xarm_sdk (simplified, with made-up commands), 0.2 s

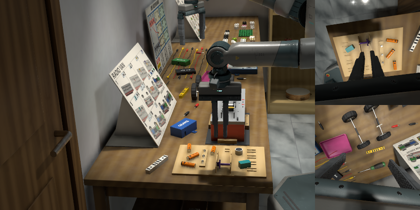R 573 -321 258, 0 0 -100, 82 58 0, 128. L 674 429 128, 0 0 -100, 94 -34 0, 17. Base. Camera 1076 1739 760, -14 -92 -36, -98 18 -6
right.set_servo_cartesian([573.4, -320.6, 258.3, -180.0, -0.2, 125.2])
right.set_gripper_position(850)
left.set_servo_cartesian([673.9, 429.0, 128.3, -179.9, 0.3, 70.2])
left.set_gripper_position(114)
base.move(0.0, 0.0, 0.0)

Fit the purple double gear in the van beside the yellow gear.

right.set_servo_cartesian([573.3, -320.5, 258.4, -180.0, -0.2, 125.2])
left.set_servo_cartesian([683.1, 451.2, 98.0, -180.3, 0.0, 70.6])
base.move(-0.1, 0.1, 0.0)
